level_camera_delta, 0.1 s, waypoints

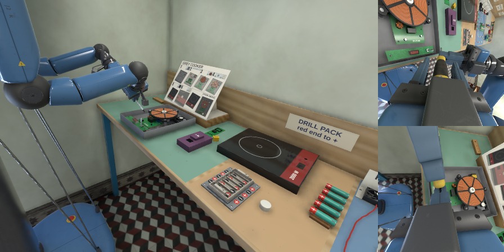R -242 270 847, -28 67 69, 71 -34 61, 5. L -281 233 873, 64 67 -38, 28 -66 -70, 56. Base. Camera 1295, 3 43 90, 100 -7 0

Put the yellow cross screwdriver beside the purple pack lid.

R500500500500500500495 L461464523500501500500
